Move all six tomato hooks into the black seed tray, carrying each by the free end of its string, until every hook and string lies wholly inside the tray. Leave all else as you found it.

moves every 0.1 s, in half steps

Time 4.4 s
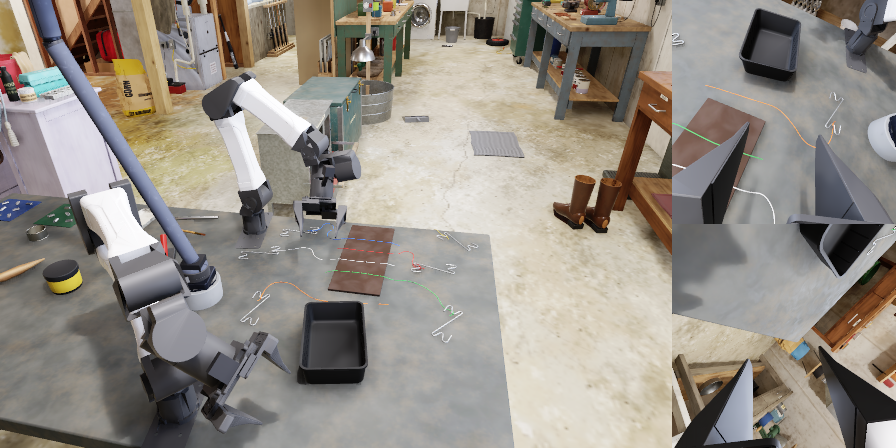C530 R476639360577564494548448570075 L488641468490566426401491506075

L500500500500500500465
L507500504501502498500
L519500511505506494500
L530500517509514489500
L536498522513520482500
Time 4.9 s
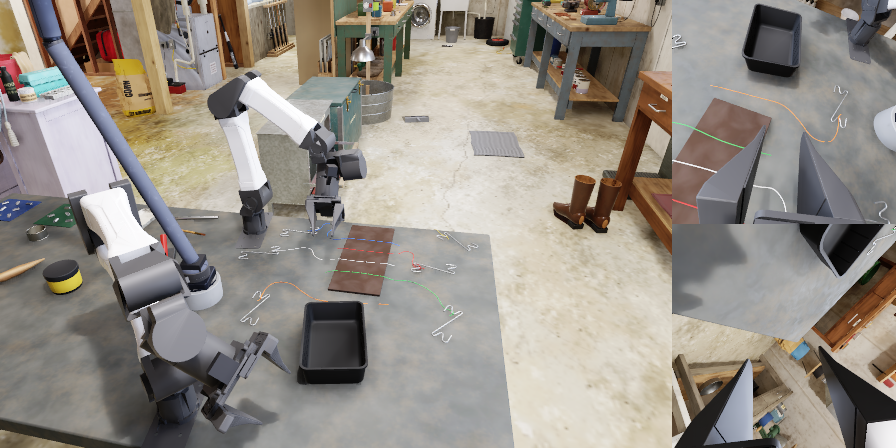C530 R476639360577564494548448570075 L491641470488569429401496513040

L536500525515526476500
L535502527516528474500
L538506526518528476500
L539506528518528476500
L541508526516528477500
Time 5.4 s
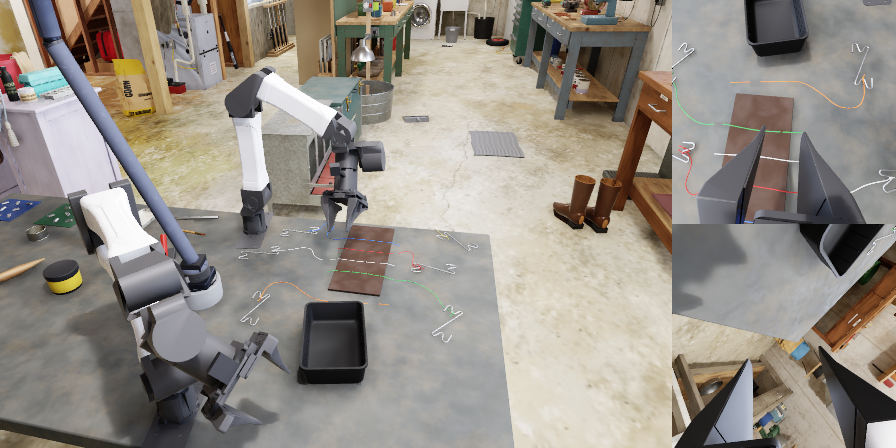C530 R476639360577564494548448570075 L500641476489580442408513536040

L542508527516528477500
L542510527518528476500
L541510529518528476500
L539510528518528476500
L539512525516528477500
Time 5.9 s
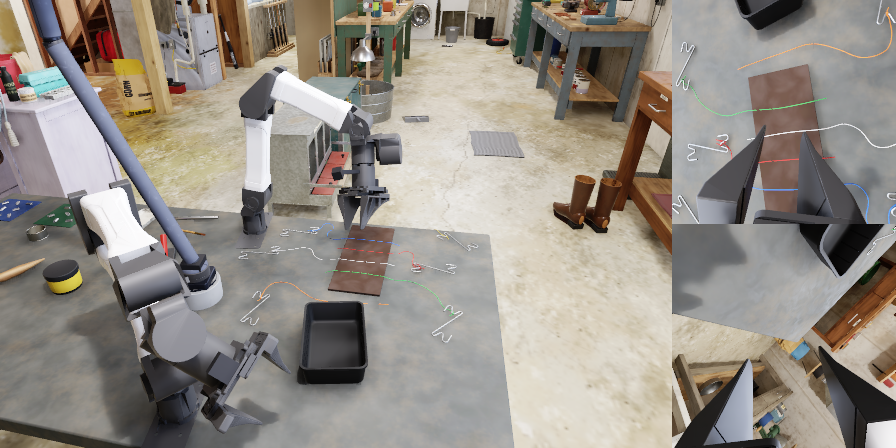C530 R476639360577564494548448570075 L509643482494589455423525559040

L541514523518528476500
L543516523516530474500
L546516523517530473500
L547518518516530472500
L547518518516528472500
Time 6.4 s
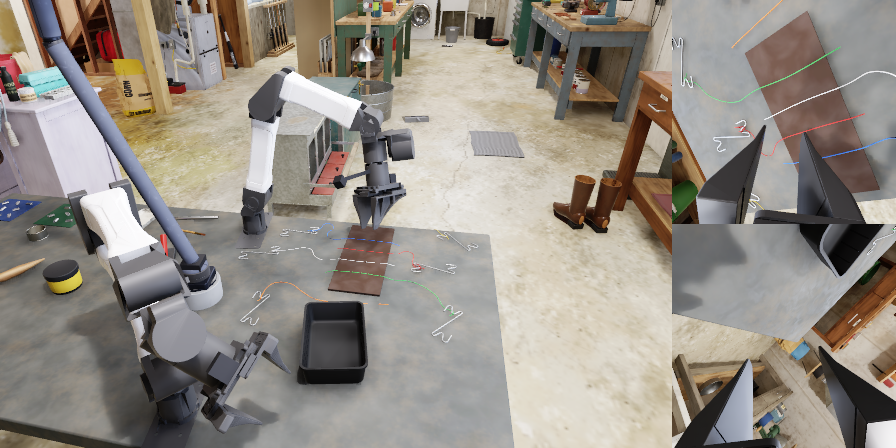C530 R476639360577564494548448570075 L518647487504595468445529578040

L544518516516530472500
L543520515517532473500
L540520515517532473500
L536526517518530476500
L530532517516530477500
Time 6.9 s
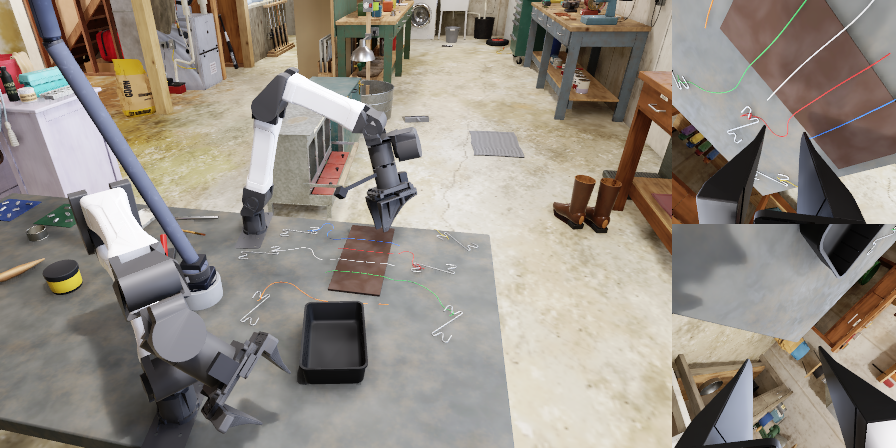C530 R476639360577564494548448570075 L526651491518596478472526592040

L526536519518530478500
L525534520518530478500
L527530520518530476500
L530524520518530476500
L530520517516530474500
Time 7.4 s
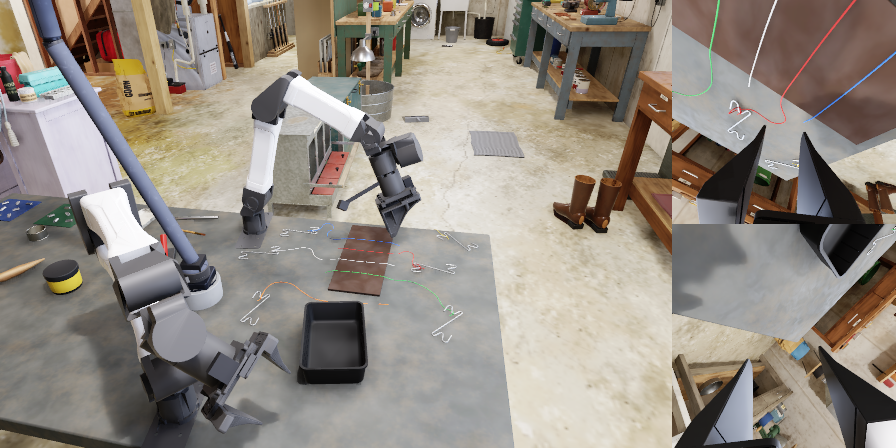C530 R476639360577564494548448570075 L533657497532594485499516599040

L531516516516530472500
L527518515517530473500
L524516515517528473500
L522516511513526475500
L516516508509520479500
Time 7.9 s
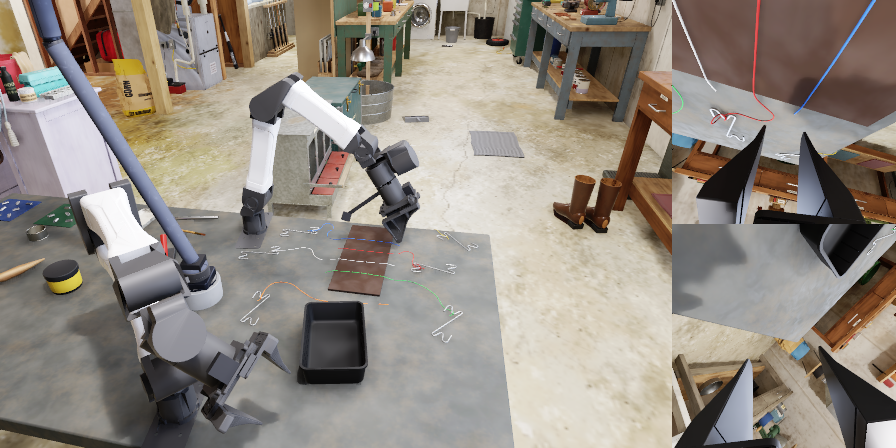C530 R476639360577564494548448570075 L539663500546588487523502597040

L510520503507516485500
L502522501508510491500
L499524502
L499526502504504498500
L497528500
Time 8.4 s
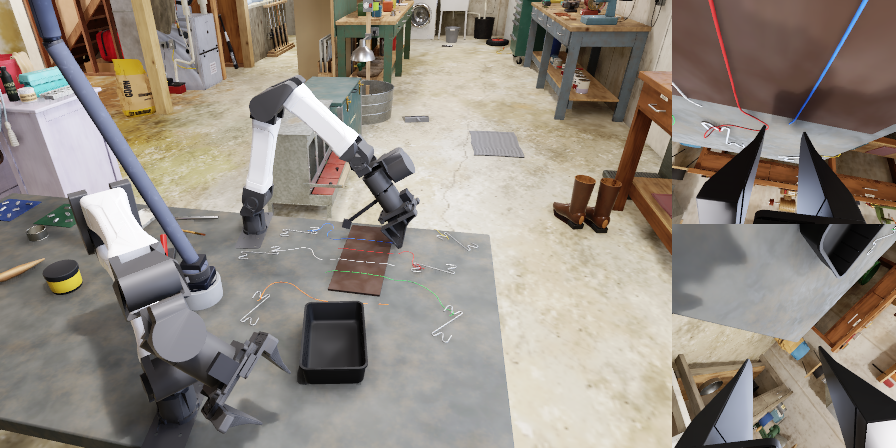C530 R476639360577564494548448570075 L540668501550586487529497596040

L497530500
L496530502
L497528500
L496534499
L494540501
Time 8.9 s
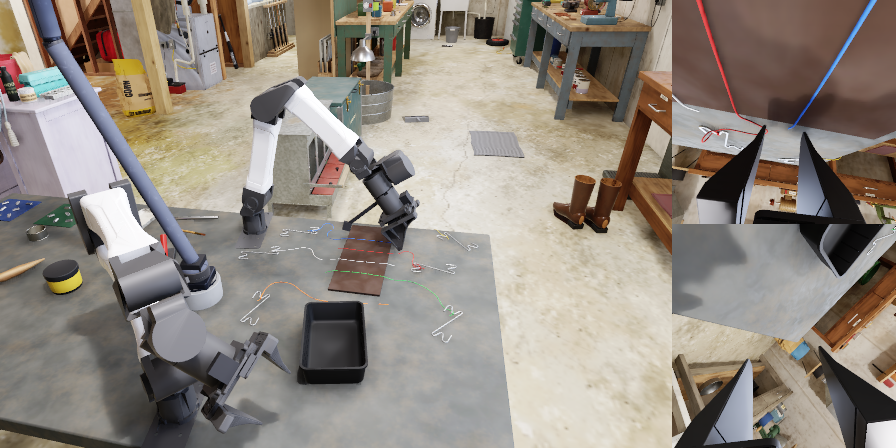C530 R476639360577564494548448570075 L540669501551585488529497596040

L494542501
hold
hold
L477522512
L464510522502500504476
L461516519
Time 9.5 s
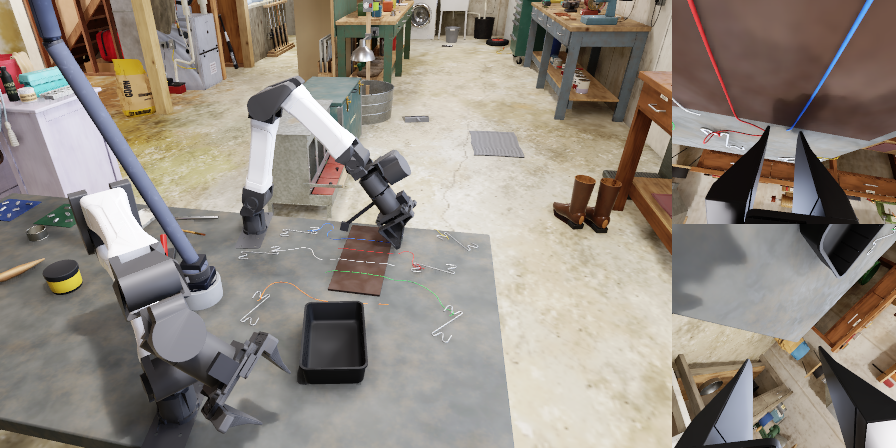C530 R476639360577564494548448570075 L538669502552585488529496596021

L473524514501500506469
L476526506
L475520502
L476486504498502509500
L478450505496500505500
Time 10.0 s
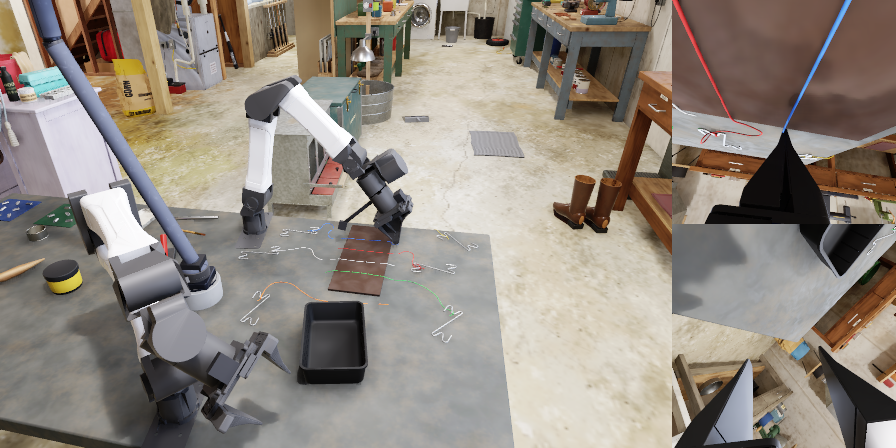C530 R476639360577564494548448570075 L536668504552585488528496596000

L478416511496500499500
L481396513495500493500
L477386518495500491500
L471382520495498491500
L462384521495498491500
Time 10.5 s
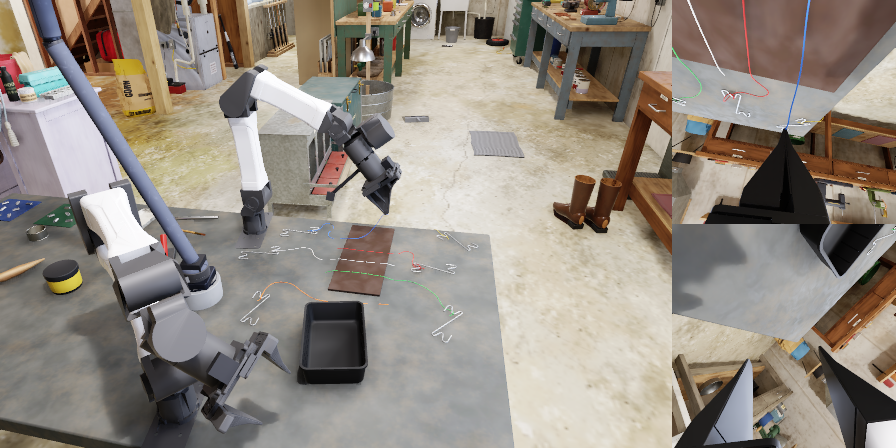C530 R476639360577564494548448570075 L530645507555582486527498596000

L455386523496500492500
L451388524496500492500
L448386525496500489500
L448384522495500488500
L448384519495500488500
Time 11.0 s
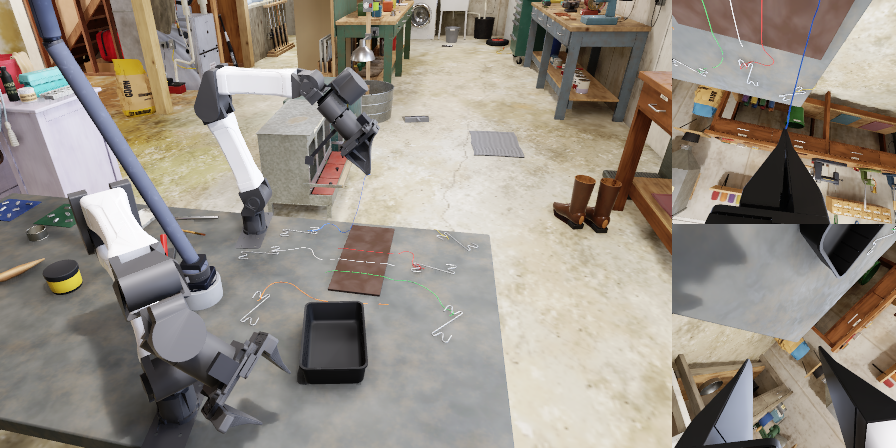C530 R476639360577564494548448570075 L519620512562577484526499597000

L449384515495502488500
L446386512496502486500
L449384512496502486500
L453386510495504488500
L468398507495504488500
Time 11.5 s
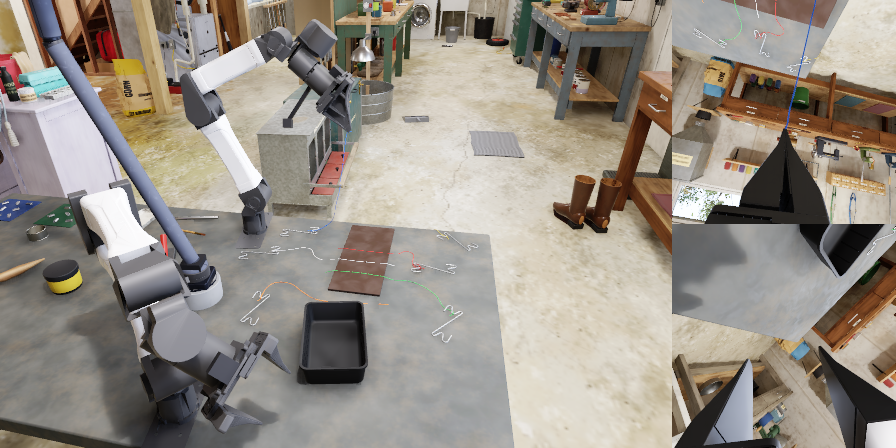C530 R476639360577564494548448570075 L508593515570569481527500596000

L482412503493506489500
L496424502495506491500
L502430504495506488500
L501440508494508485500
L494450513494508485500
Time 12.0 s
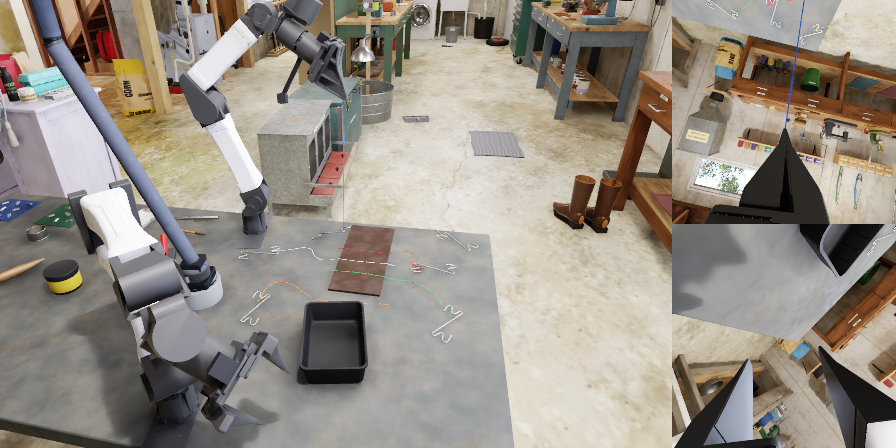C530 R476639360577564494548448570075 L507576516576559474531502595000

L484466510493510486500
L476476501493512486500
L466476482493514486500
L464470462492518485500
L473454449490518484500
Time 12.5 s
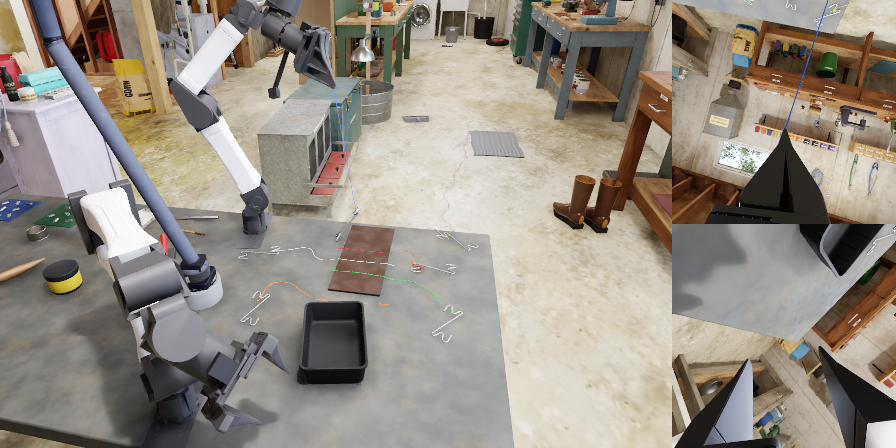C530 R476639360577564494548448570075 L501569513579549463541504591000

L486440436487518484500
L495426431488518483500
L502420429487516481500
L509426427485516480500
L516438425487516481500
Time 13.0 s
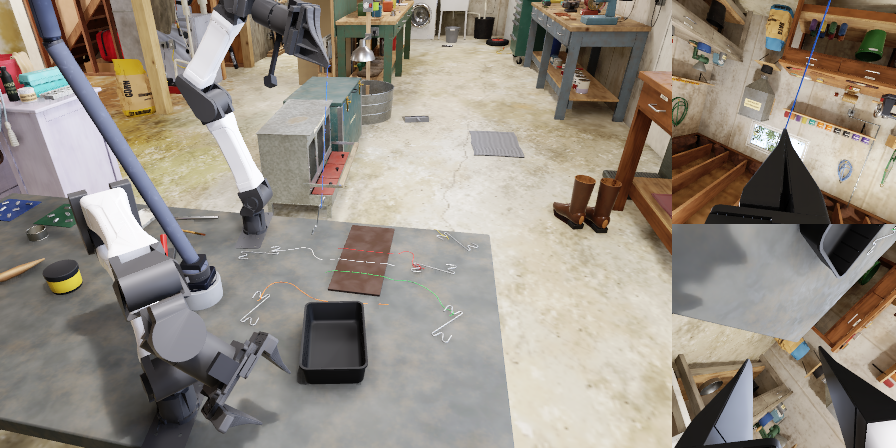C530 R476639360577564494548448570075 L500554496576535446556507583000

L521448416487518481500
L524452405487518481500
L525468391489518485500
L523486379491518490500
L512492370489520488500
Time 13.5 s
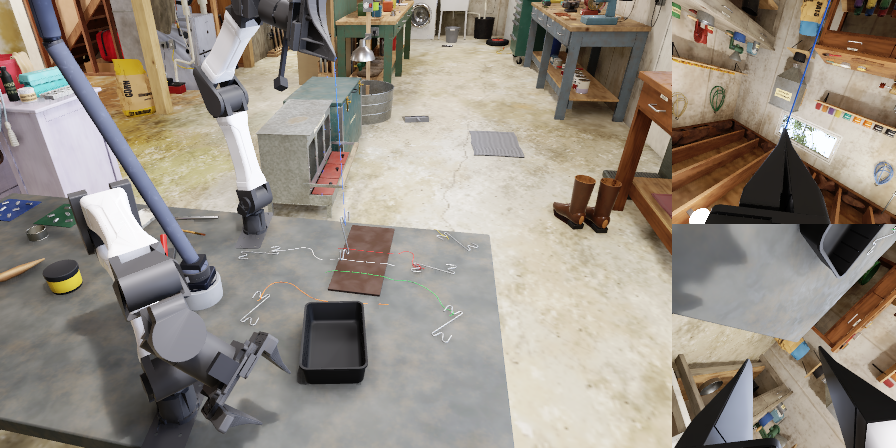C530 R476639360577564494548448570075 L505548471569522431570506571000

L502494369489520488500
L494496370487520487500
L490502375487520487500
L483502377487518487500
L480496377487518487500
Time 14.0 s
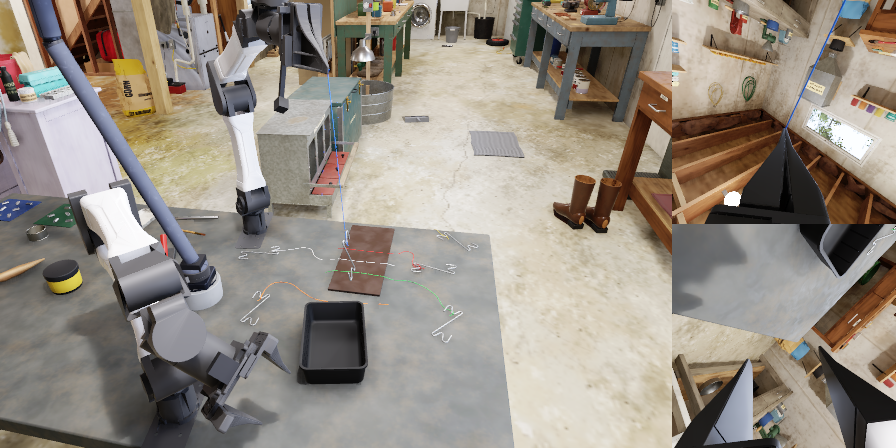C530 R476639360577564494548448570075 L502546441558507419581505558000

L481490382489518485500
L484488391487516484500
L488482396486514483500
L490474403484512484500
L495474412486510486500
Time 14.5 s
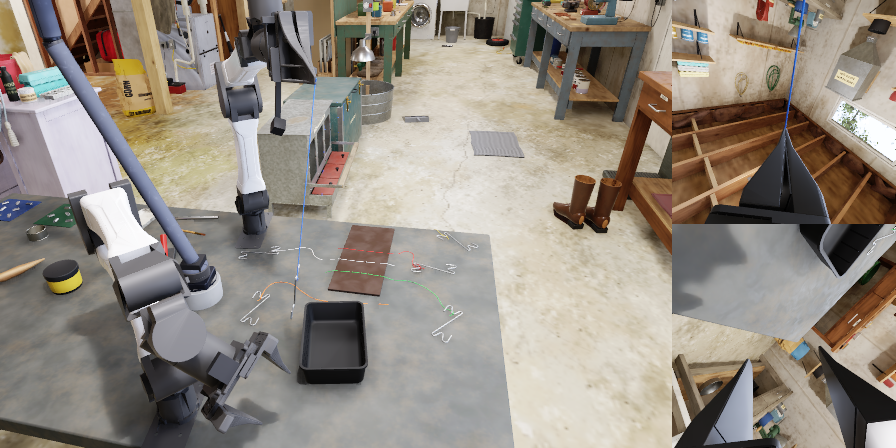C530 R476639360577564494548448570075 L498544416547493412588501547000

L499476426488508490500
L500480453491504492500
L499484479
hold
hold
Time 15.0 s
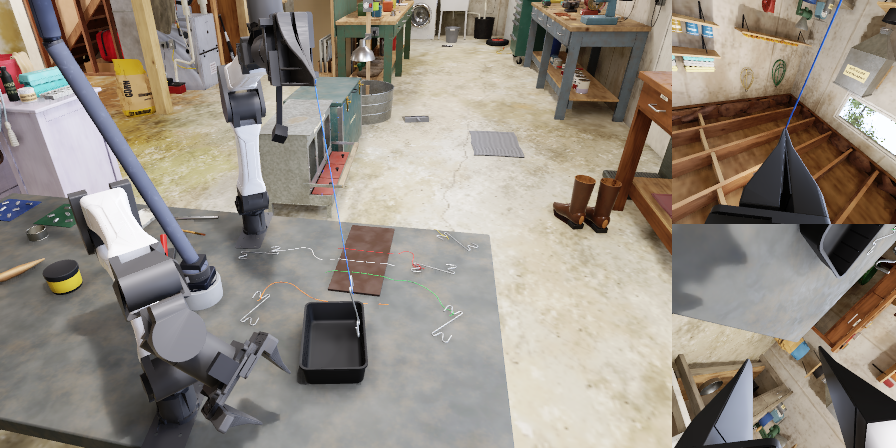C530 R476639360577564494548448570075 L499542409545489411589501545000

hold
hold
hold
hold
hold
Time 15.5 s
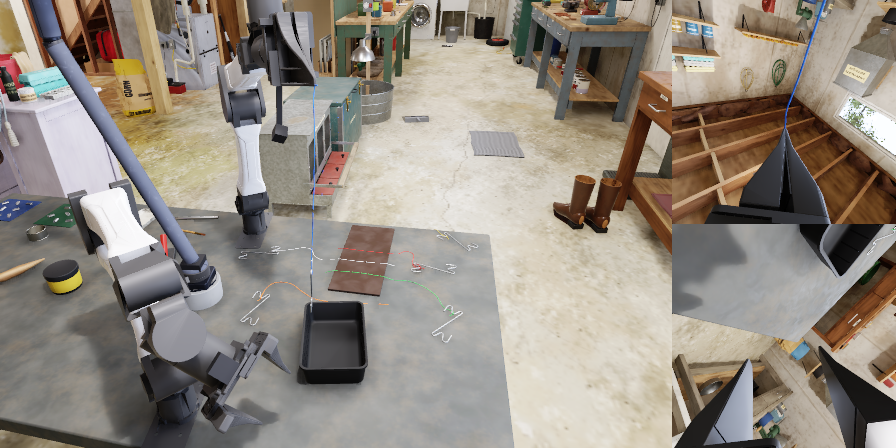C530 R476639360577564494548448570075 L499542409545489411589501545000

hold
hold
hold
hold
hold
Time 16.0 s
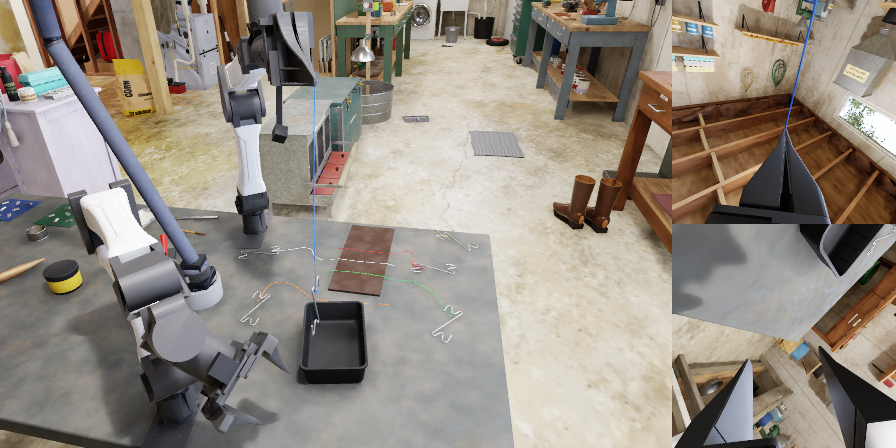C530 R476639360577564494548448570075 L499542409545489411589501545000

hold
hold
hold
hold
L494492508498502496500
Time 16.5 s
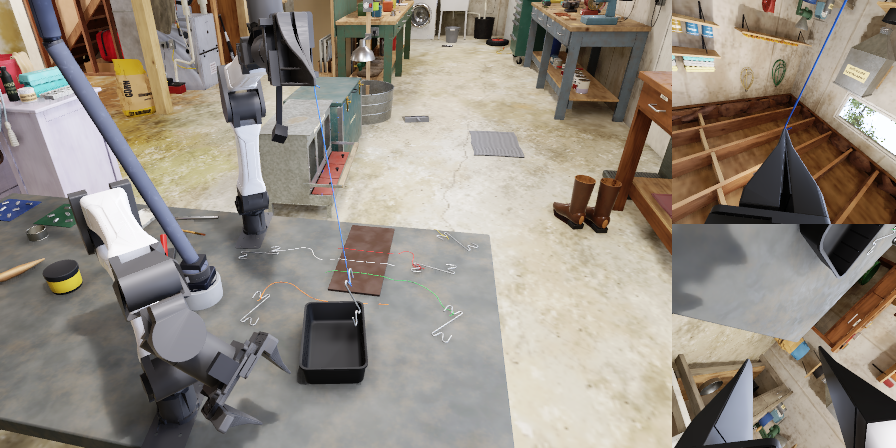C530 R476639360577564494548448570075 L499542409545489412589501545000

L488496521
L474498528500502497500
L464494527
L461486522
L463488513497502497500
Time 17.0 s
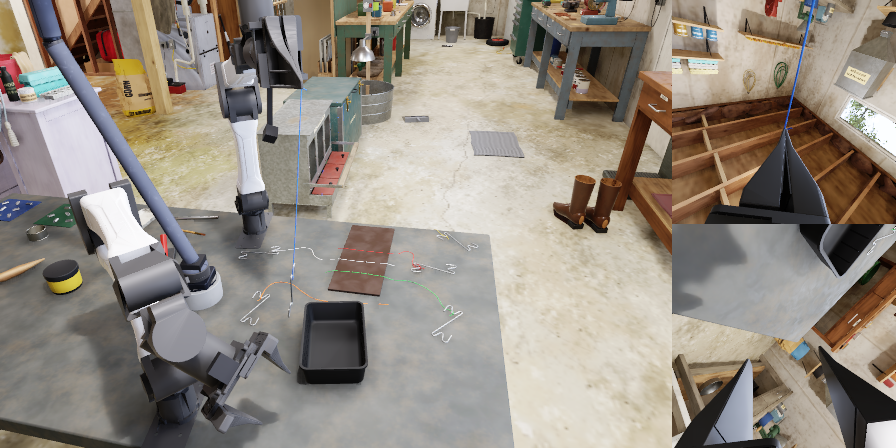C530 R476639360577564494548448570075 L493544413544490411590500544000

L478488498
L499490486
L520492483500498497500
L538496482501498498500
L547504487503498500500
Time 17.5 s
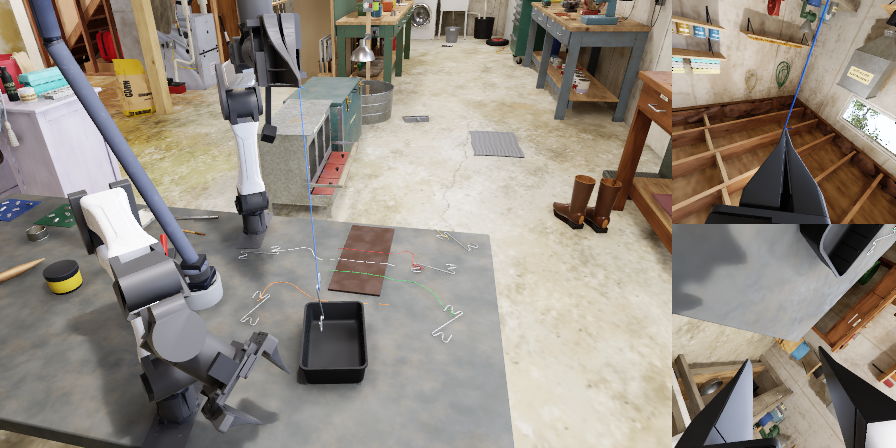C530 R476639360577564494548448570075 L495543410544490411590500544000

L551508495
L535508498502498501500
L517504498
hold
hold
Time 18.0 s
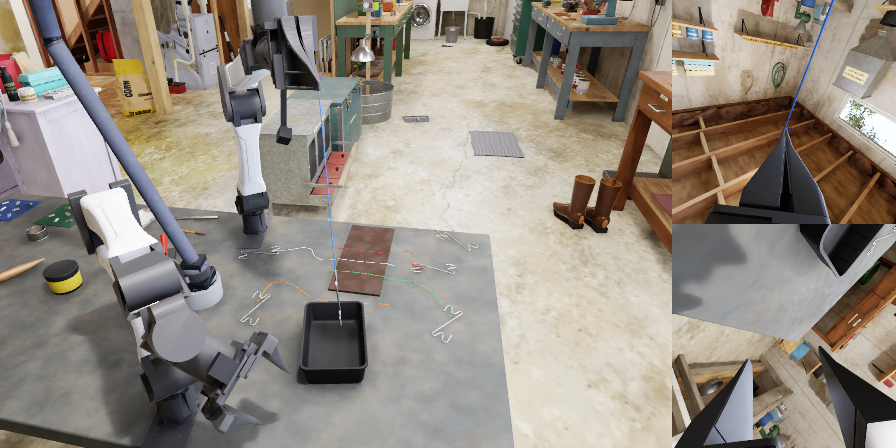C530 R476639360577564494548448570075 L501544410545491411589500545000

hold
hold
hold
hold
hold
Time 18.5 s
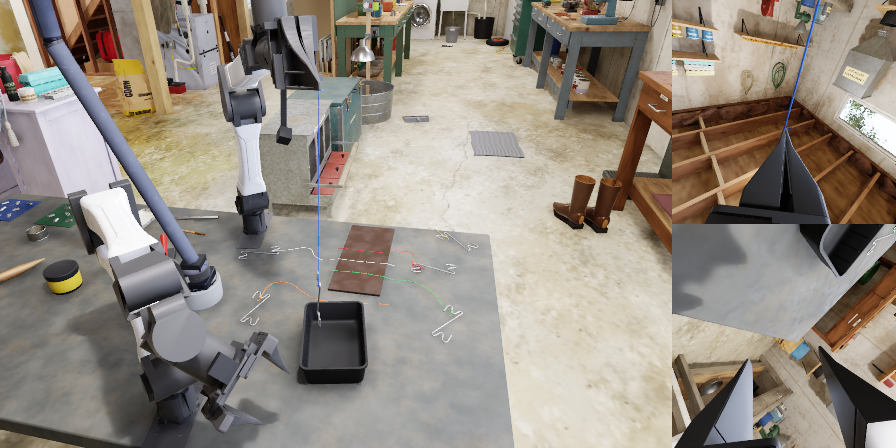C530 R476639360577564494548448570075 L501544410545491411589500545000

hold
hold
hold
hold
hold
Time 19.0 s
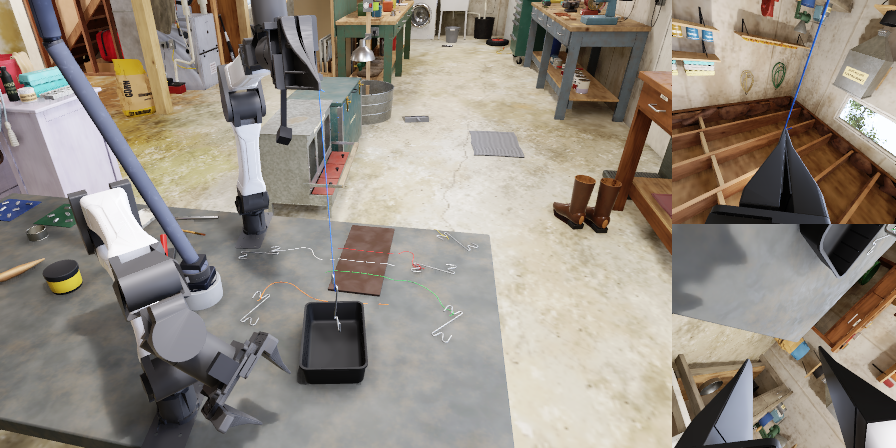C530 R476639360577564494548448570075 L501544410545491411589500545000

L513502485
L522502474500500500500
L519502474
L507502485
L497500495497502500500
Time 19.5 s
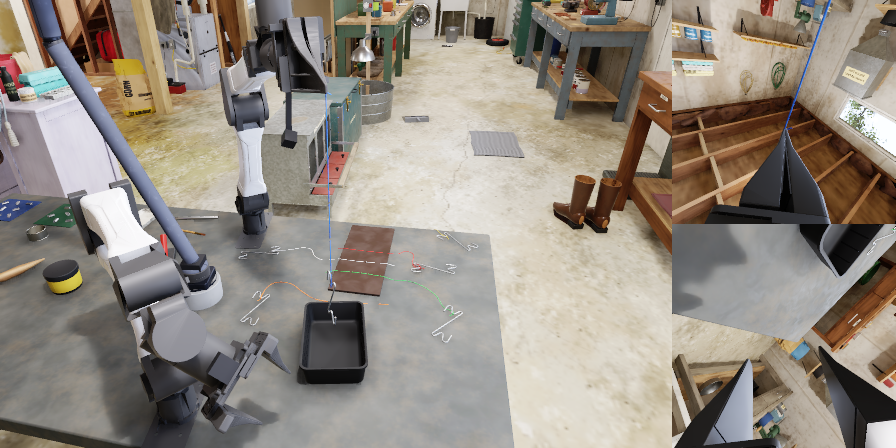C530 R476639360577564494548448570075 L503544406545490411589500545000

L488500495496500499500
L490510484
L490510474
L497492466493502496500
L507484464491502495500
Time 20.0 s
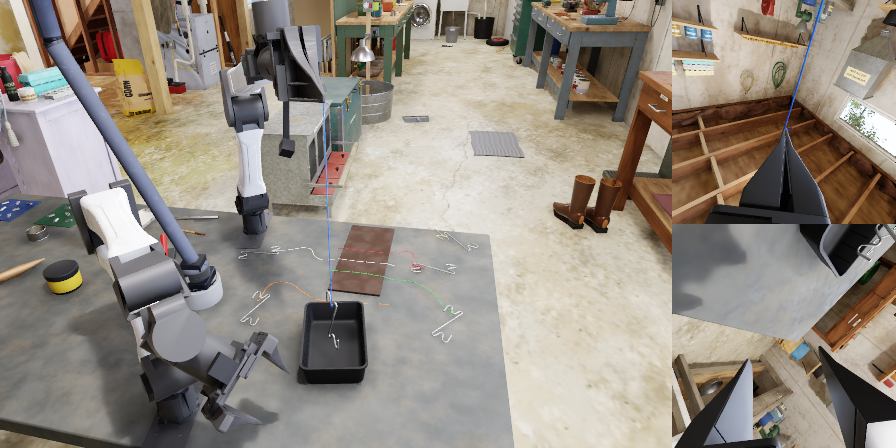C530 R476639360577564494548448570075 L502546402545488411589500545000

L506510474500500500500
L502546488513500506500
L502570501522498511500
L504582514525496513500
L502582541524498512500
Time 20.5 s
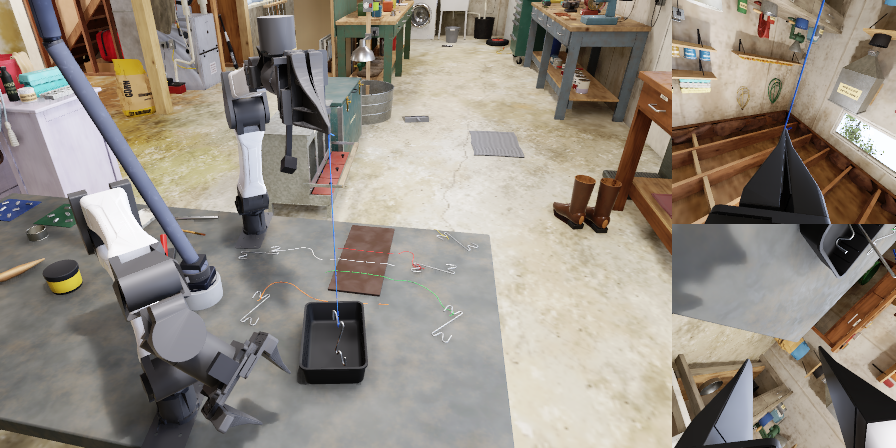C530 R476639360577564494548448570075 L503559401546503411589499546000

L501574568519498511500
L500564572517496511500
L498560553517496511500
L493566530517498511500
L489576519518498513500
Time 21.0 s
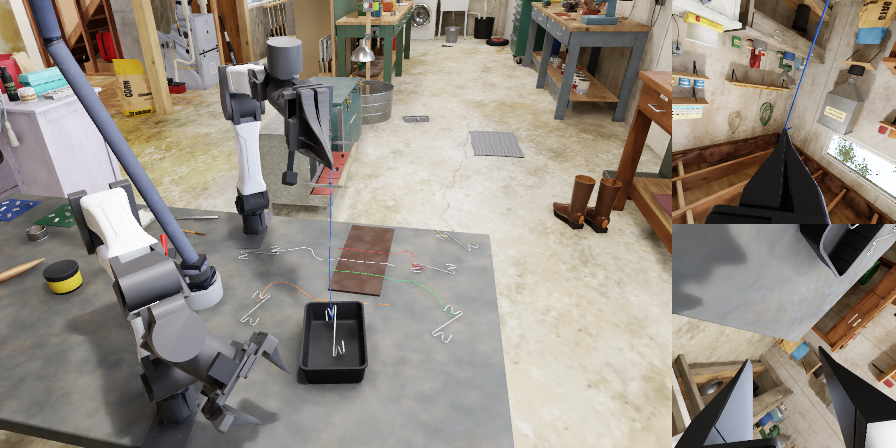C530 R476639360577564494548448571075 L503576411546520414588499547000

L489584517520498514500
L490584515523498514500
L490590512524498515500
L492592504524500515500
L497596485523500514500
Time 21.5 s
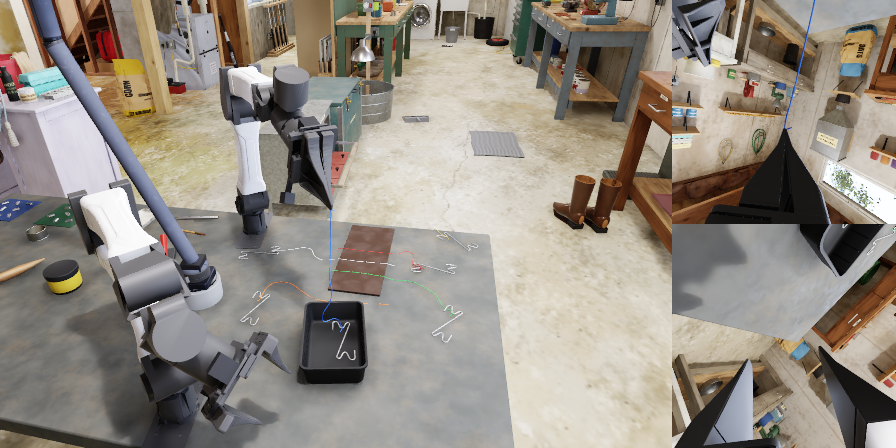C530 R476639360577564494548448570075 L501594413544538419588499547000

L504598470523502514500
L504610467526502516500
L497614472527502517500
L491608480526500516500
L484602484526500516500
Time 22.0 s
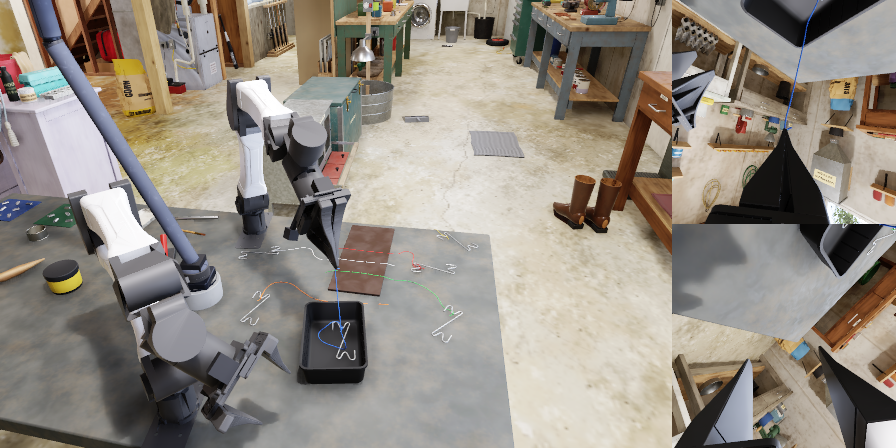C530 R476639360577564494548448570075 L501620407538559429589499546000

L481606497527500517500
L478616511530500517500
L481620520527500515500
L484624526523500514500
L493624528518498513500
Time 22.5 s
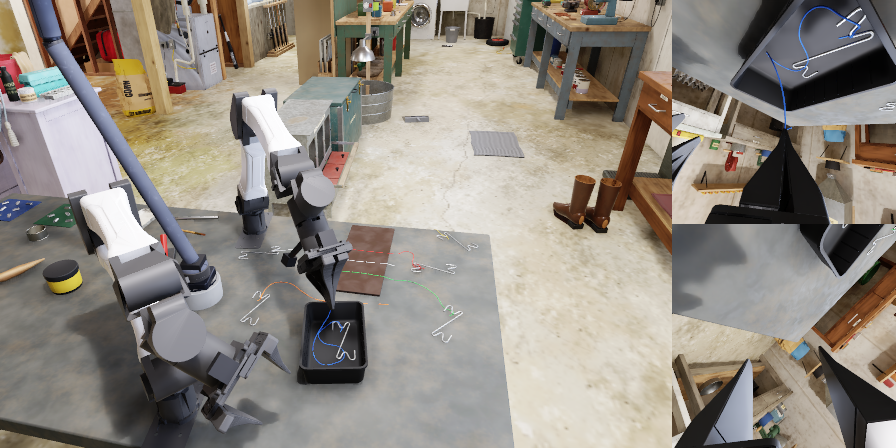C530 R476639360577564494548448570075 L499644410531575441589499546000

L500618526515500510500
L508600522511498509500
L513580516506498505500
L511550506
L505530504
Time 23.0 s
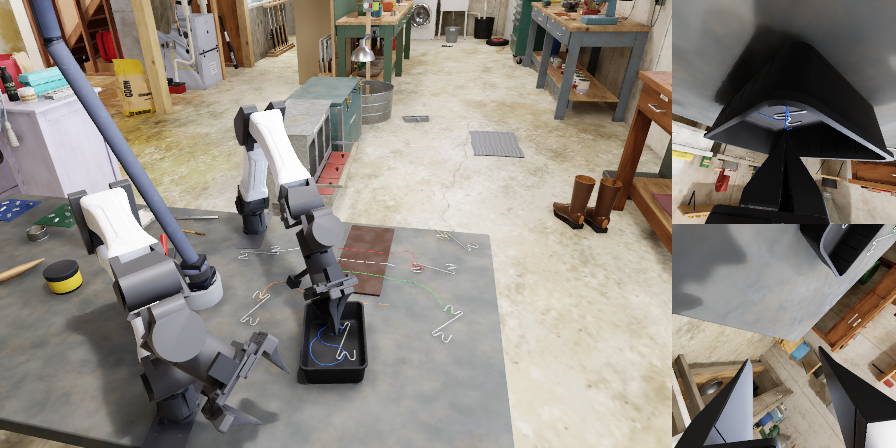C530 R476639360577564494548448570075 L500660413529579446588500547000

hold
hold
hold
hold
hold
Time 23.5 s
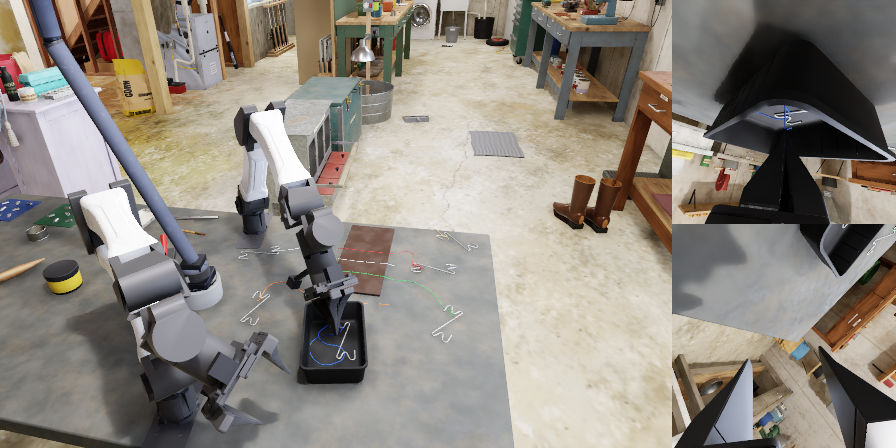C530 R476639360577564494548448570075 L500660413529579445588500547000

hold
hold
L501518506503502503524
hold
hold
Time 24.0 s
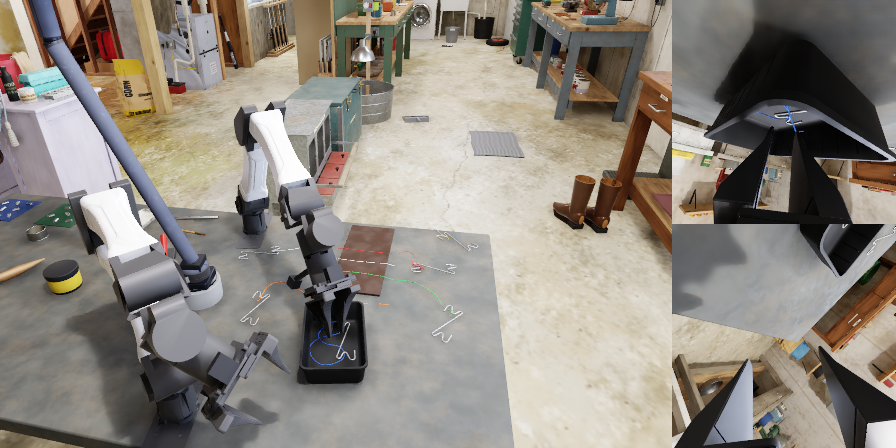C530 R476639360577564494548448570075 L500660413529579445589500546024

hold
hold
hold
L501518506503500503476
hold
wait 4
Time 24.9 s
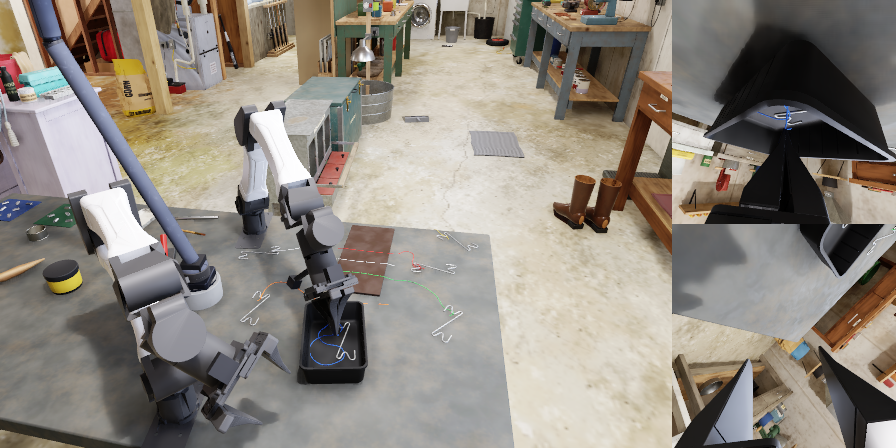C530 R476639360577564494548448570075 L500660413529579445589500546000

L501518506503500503524
hold
hold
hold
hold
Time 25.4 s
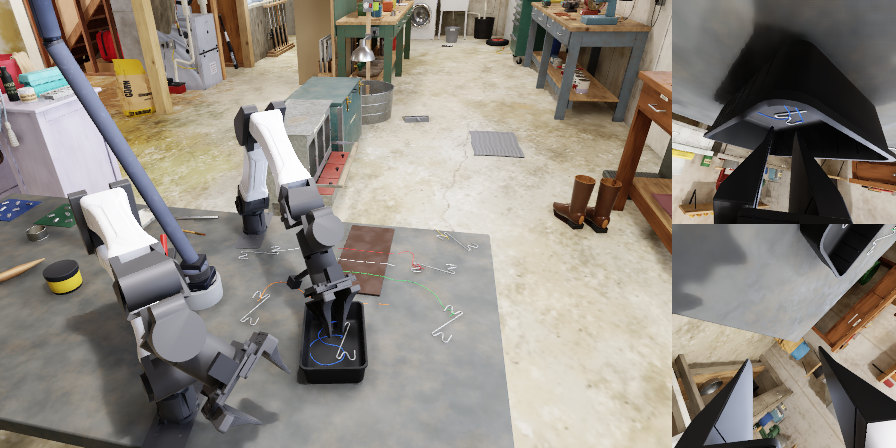C530 R476639360577564494548448570075 L500660413529579445589500547024

hold
hold
hold
hold
L505496504505494504504
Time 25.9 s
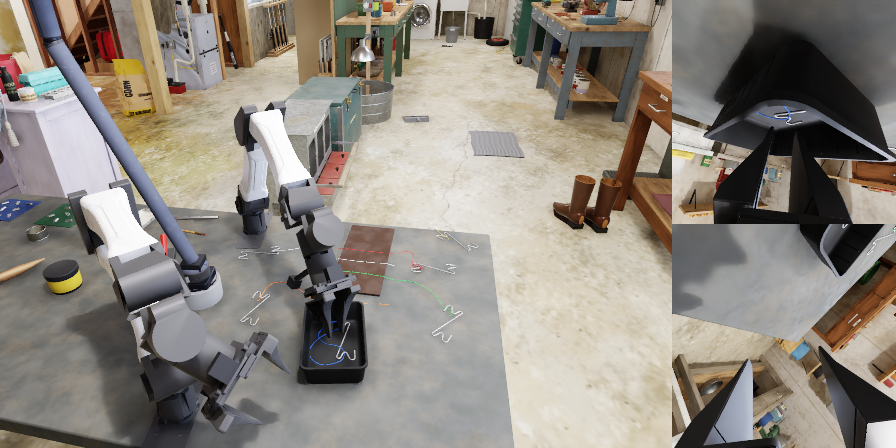C530 R476639360577564494548448570075 L500660413529579446588500547024

L509476505506486505500
L514458509508476509500
L518454515509468510500
L525456529511464515500
L534464544511464515500
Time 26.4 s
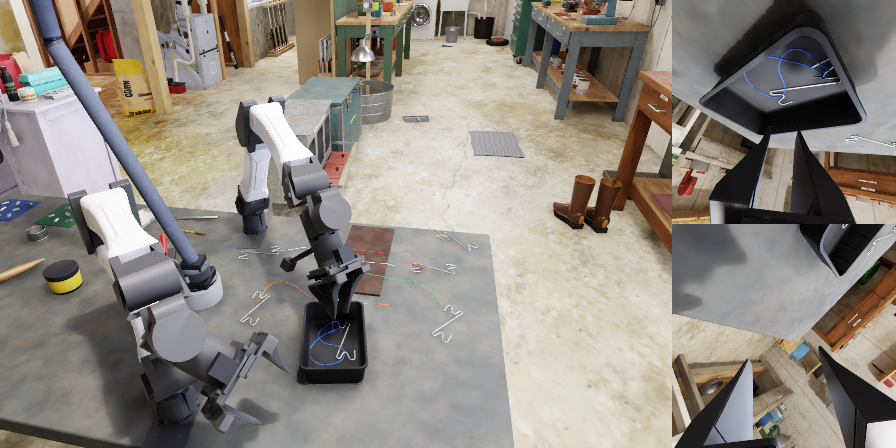C530 R476639360577564494548448570075 L503649417532585457577504564028

L542476556514462514500
L544488563514462514500
L546496564513462516500
L547500565511464515500
L549506564513462513500
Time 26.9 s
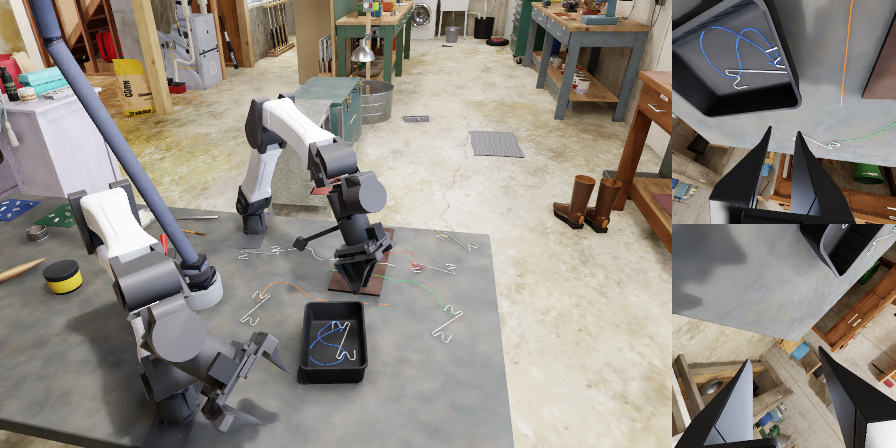C530 R476639360577564494548448570075 L513646432531592475554504584028

L545518561513462513500
L537540552513462513500
L531558544513464516500
L526560537513464516500
L527554536513466513500
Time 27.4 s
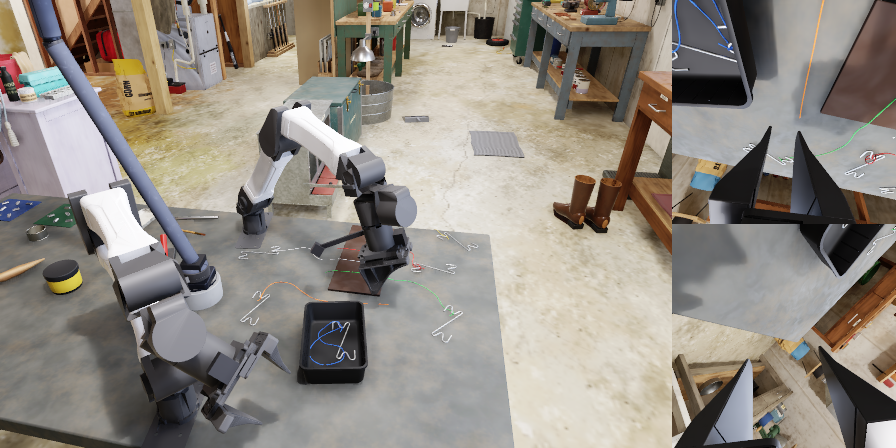C530 R476639360577564494548448570075 L520656442525597493527500596028

L523546532509470510500
L519540524508476509500
L511542515506484505500
L506544508505490504500
L502542507
